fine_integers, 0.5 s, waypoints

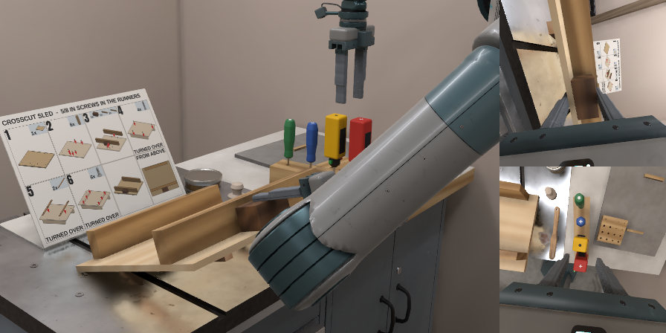R 364 -511 278, -2 1 -100, -50 -86 0, 66. L 492 -52 142, 82 -47 -33, 29 -17 94, 60. Base. Camera 310 1064 624, 18 -93 -32, -98 -19 1
36398,-51125,27771,-30290,8152,283,6573,49174,-5215,14164,17104,9911,7024,5965,0,0,0

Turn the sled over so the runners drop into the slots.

36292,-51074,27825,-30274,8213,176,6573,46333,-3737,5894,14903,8643,7889,1958,0,10,3
